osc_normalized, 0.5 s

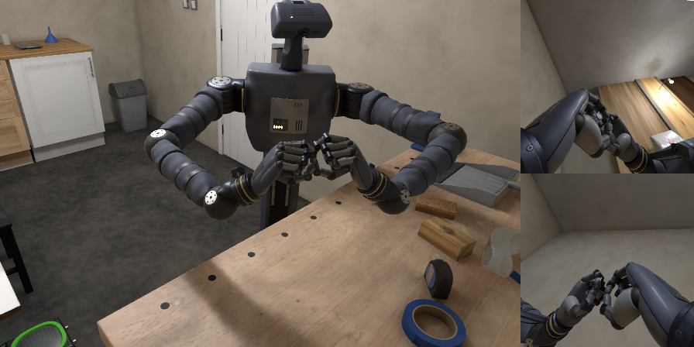R 611 35 280, 2 100 -2, 5 2 100, 0, tips 18 38 106, 20 51 108, 7 44 67, -10 41 60, -21 40 54. L 586 18 281, 12 -99 -3, -7 2 -100, 2, tips 17 -34 107, 19 -56 108, 6 -46 63, -10 -43 56, -22 -42 51. Camera 1268 -75 609, -88 -1 -48, -3 100 4

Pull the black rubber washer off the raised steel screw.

[0.000, 0.000, 0.000, 0.000, 0.000, 0.000, 1.00, 0.002, 0.019, -0.009, 0.004, -0.013, -0.011, 0.000, -0.002, -0.012, 0.001, 0.004, -0.011, -0.007, 0.009, -0.016, 0.087, 0.000, -0.004, 0.000, 0.000, 0.000, 1.00, 0.000, 0.000, 0.000, 0.000, 0.000, 0.000, 0.000, 0.000, 0.000, 0.000, 0.000, 0.000, 0.000, 0.000, 0.000]
